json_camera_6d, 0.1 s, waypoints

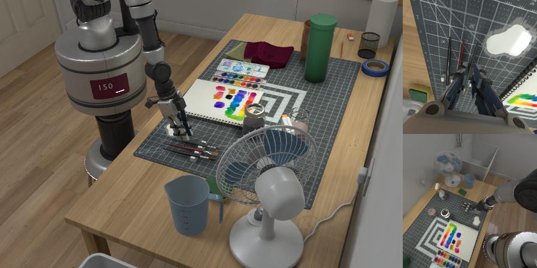R -64 -3 1539, 31 81 50, 43 -59 68, 16. Camera 1032, -4 -77 -64
{"arm": {"position": [-0.064, -0.003, 1.539], "rotation": [-0.850, -0.004, 0.527, 0.427, -0.591, 0.685], "gripper": 0.016}}

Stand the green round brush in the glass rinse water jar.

{"arm": {"position": [-0.057, 0.012, 1.548], "rotation": [-0.855, -0.007, 0.518, 0.422, -0.591, 0.688], "gripper": 0.016}}
